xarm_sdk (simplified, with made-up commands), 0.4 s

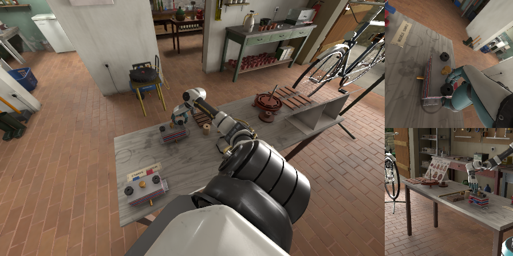R 468 -463 122, 0 -2 -100, 79 61 -1, 39, tips 14 20 124, 24 73 126, 6 74 126, -10 41 66, -21 39 59. Base. Head -50 49. Camera 42 -66 729, 42 -50 -75, -77 -64 0
arm.set_servo_cartesian([468.1, -463.2, 121.8, -179.2, 0.6, 127.4])
arm.set_gripper_position(345)
arm.move_thumb(14.4, 19.9, 124.1)
arm.move_index(23.8, 73.5, 125.5)
arm.move_middle(5.9, 74.1, 125.7)
arm.move_ring(-9.8, 40.7, 65.6)
arm.move_little(-21.1, 39.4, 59.1)
base.move(0.0, 0.0, 0.0)
head.move(-50.3, 48.7)

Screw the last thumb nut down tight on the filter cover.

arm.set_servo_cartesian([469.6, -463.4, 122.2, -179.2, 0.2, 167.4])
arm.set_gripper_position(222)
arm.move_thumb(14.8, 27.1, 124.6)
arm.move_index(23.8, 67.4, 125.6)
arm.move_middle(5.9, 65.4, 125.7)
arm.move_ring(-9.8, 40.7, 65.1)
arm.move_little(-20.8, 39.5, 59.3)
base.move(0.1, 0.0, 0.0)
head.move(-50.2, 48.7)
